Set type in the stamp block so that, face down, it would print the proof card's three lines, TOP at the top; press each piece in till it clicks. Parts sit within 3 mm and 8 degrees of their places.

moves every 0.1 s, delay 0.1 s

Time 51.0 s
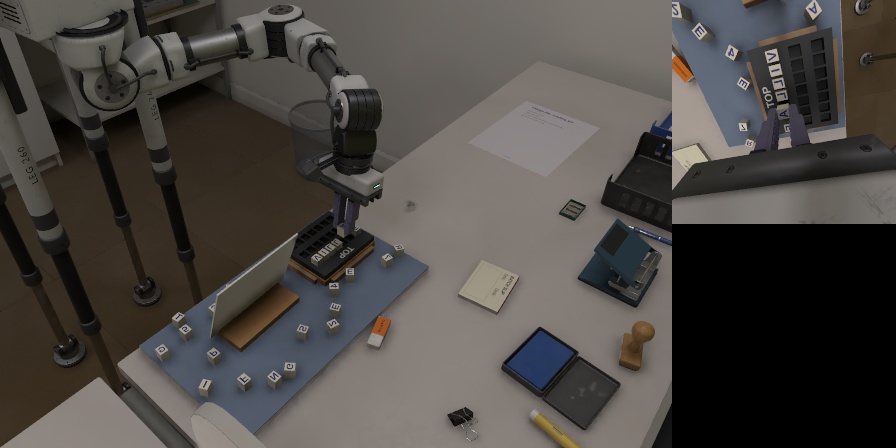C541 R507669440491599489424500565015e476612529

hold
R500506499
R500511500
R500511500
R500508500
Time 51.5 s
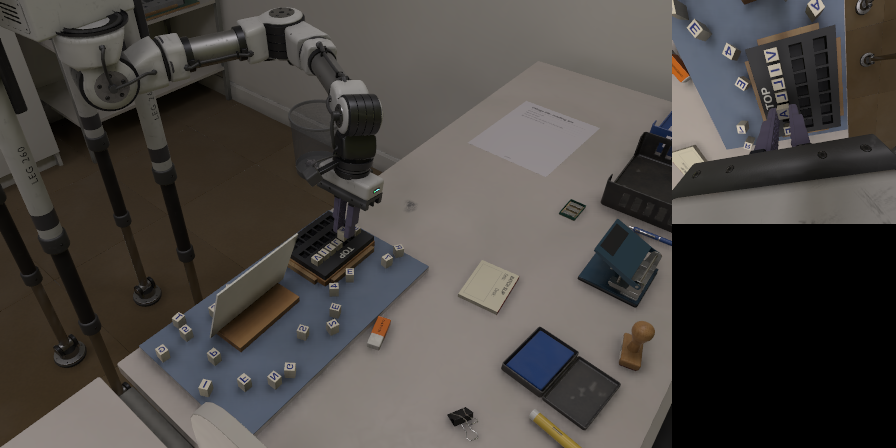C541 R507673440491599489424500565015e476614529

R500507500
R500507500
R500506500
R500505500
R500503500
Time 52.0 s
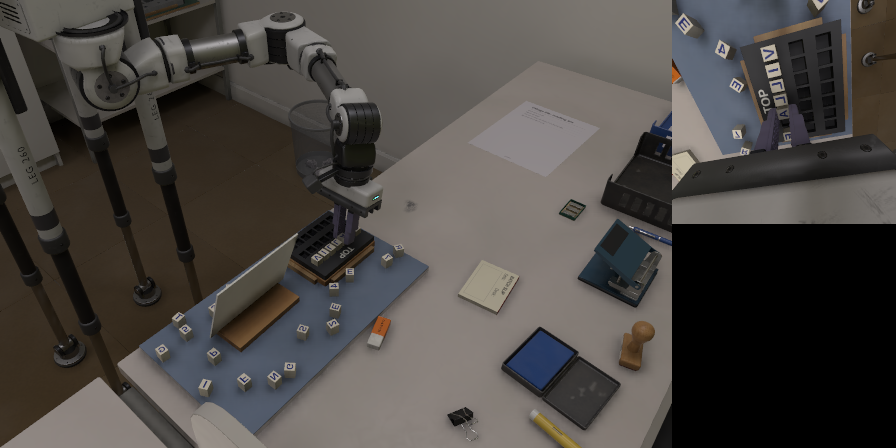C541 R507676440491599489424500565015e476616529

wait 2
R500504500
R500507499e502500500
R500508499
R500509499
hold
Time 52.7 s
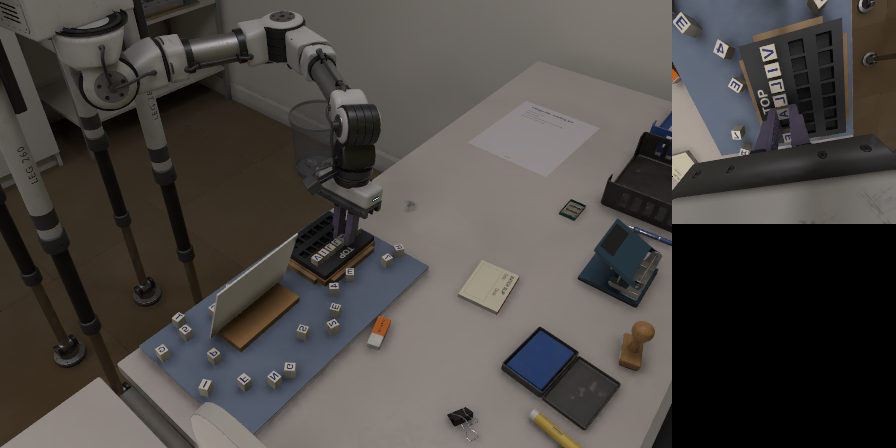C541 R507676440491599489424500565015e476615529

hold
R500505499
R500502499
R500501499
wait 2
R500501499500500500510
R500501499500500500506
hold
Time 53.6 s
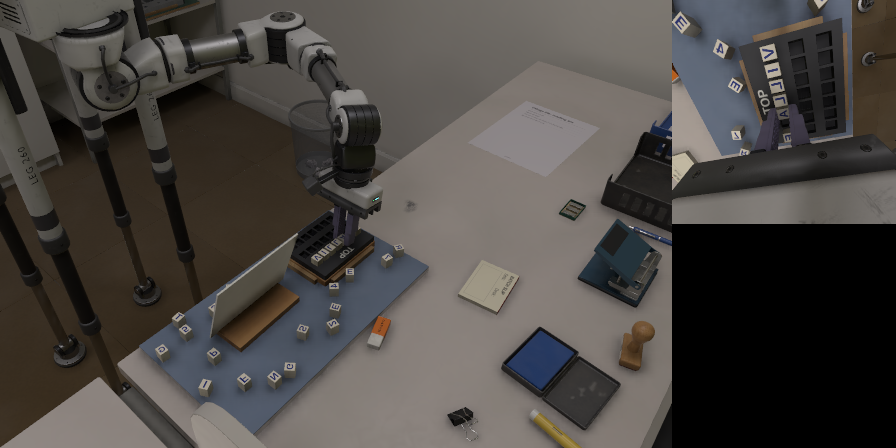C541 R507676440491599490424500565015e476615529

hold
hold
hold
R500494500
R500484500
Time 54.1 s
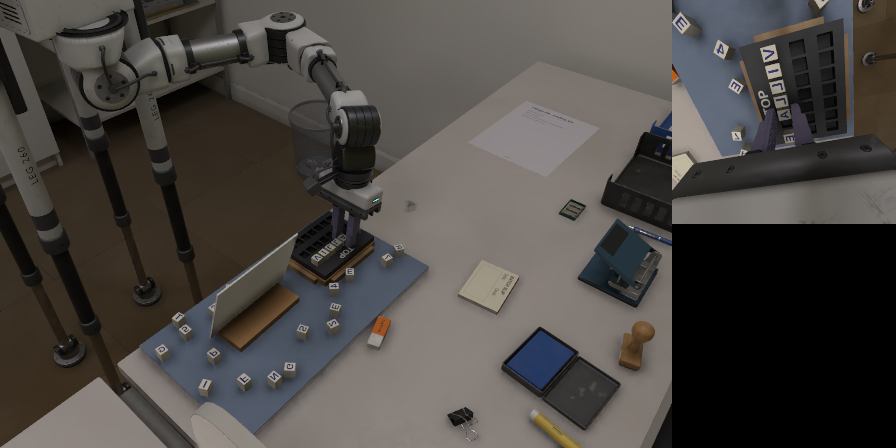C541 R507675439491599489424500565021e476615529

R491479500
R476481500501501500500e496485506
R459487494502501499500e497484503
R445493485502501498500e500487497
R439497475502502499500e506491486
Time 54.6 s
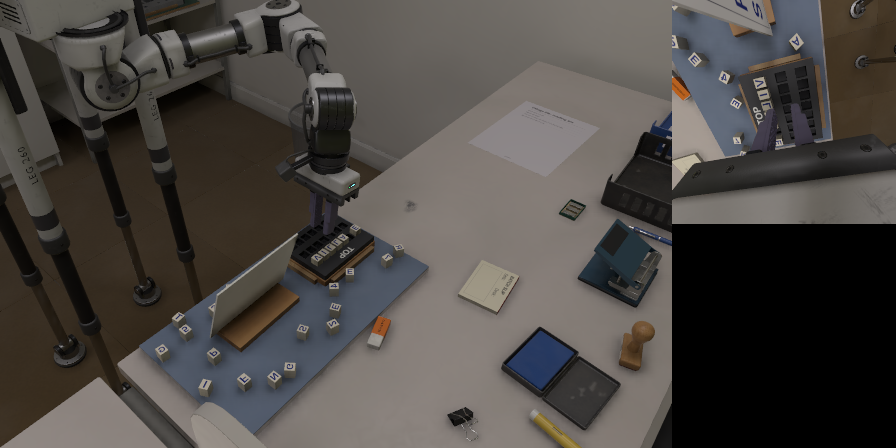C541 R490667436493599492425500566021e475608530

R440499468502502499500e511491473
R443501461502501499500e515492459
R447502456502501499500e516493447
R452502451502502499500e515494438
R455503448501502499500e510495432
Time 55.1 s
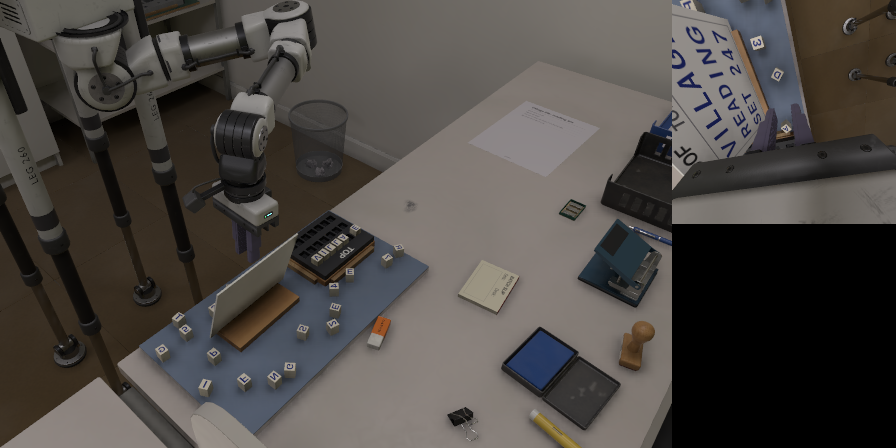C541 R457667412496600496428500569021e482604505

R457504446501501498500e505497429
R460505445502501498500e498499424
R465506446502501499500e493500430
R471507451501501499500e489502440
R479508461500501499500e488504453
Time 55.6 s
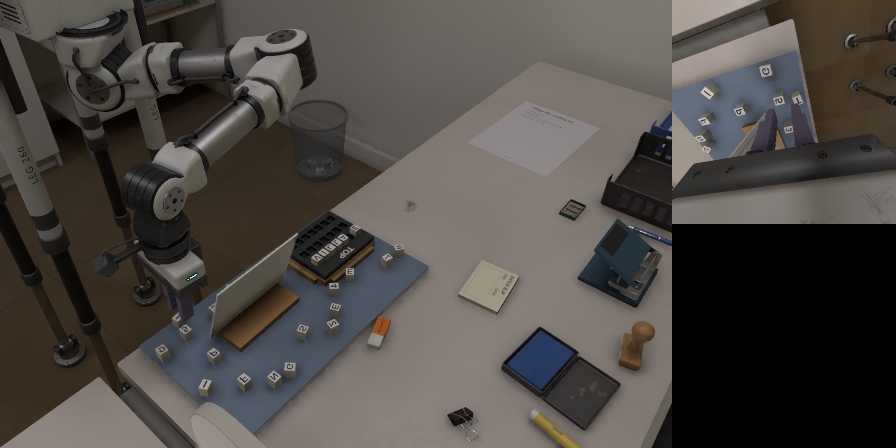C541 R438671384499600500429500570021e480603467

R487508475500501499500
R494506488500501499500
R498503496
hold
hold
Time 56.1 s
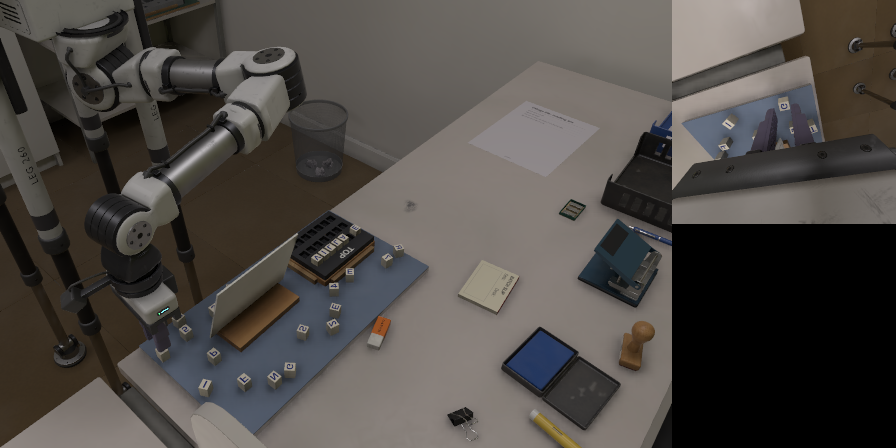C541 R435673379500600500429500571021e478604458

R501506501
R500513501
R500516500
R500514500
R500510500
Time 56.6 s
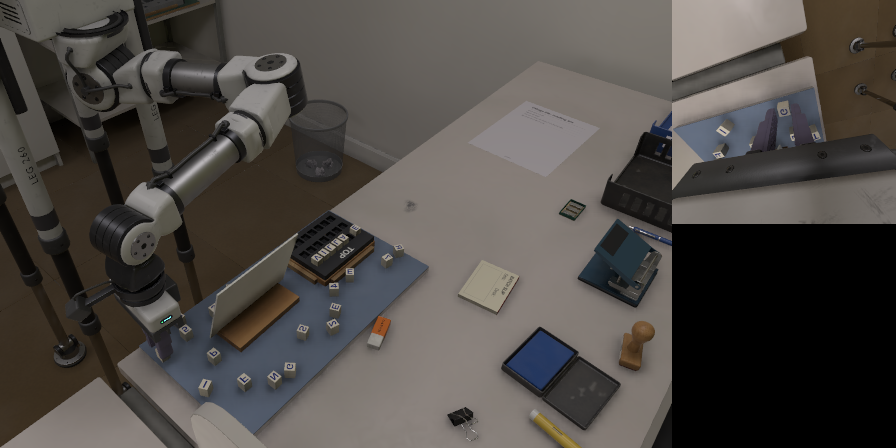C541 R435679379500600500429500571021e478608458

R500506500
hold
hold
hold
R500500500500500500479
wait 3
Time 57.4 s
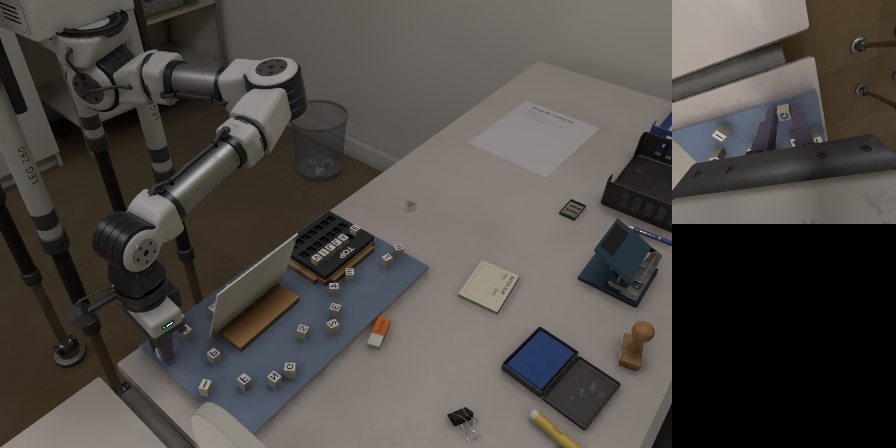C541 R435680379500600500429500571015e478609458

hold
hold
R500495501500498500500
R501486503500493500500e500489504
R506479512500481500500e503485514
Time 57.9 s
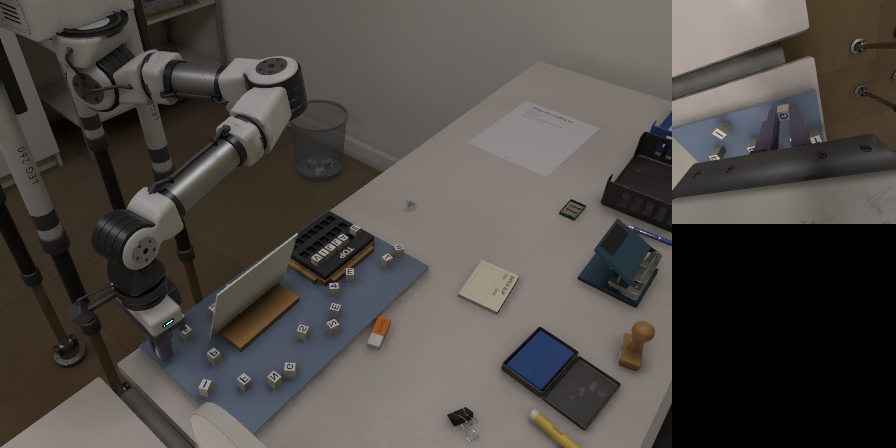C541 R436676380500600500424500565015e478607459

R514478527500466500500e507481531
R523480539500455501500e509481546
R529484545501450501500e508482554
R534488547501448501500e504484557
R538491547501448500500e500485559
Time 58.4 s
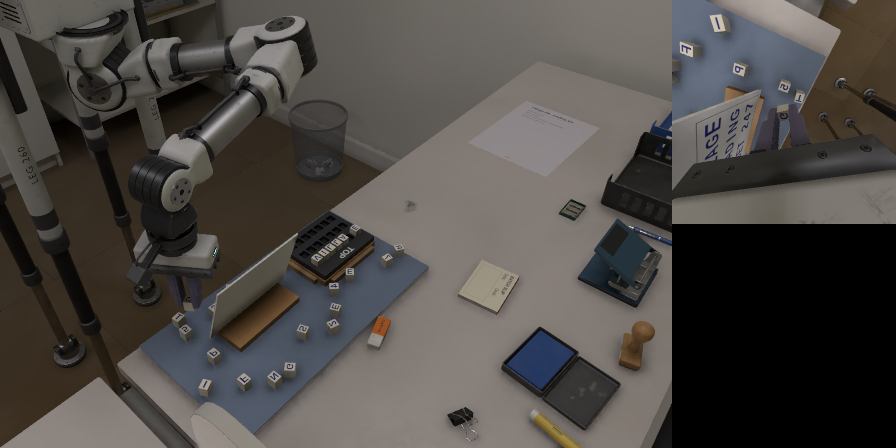C541 R451667402500600499402500482015e482597483

R541492546501448500500e496486558
R543493544501448500500e492487555
R546494542500449500500e488487550
R548496540500449500500e487490545
R550497537501448500500e489498540
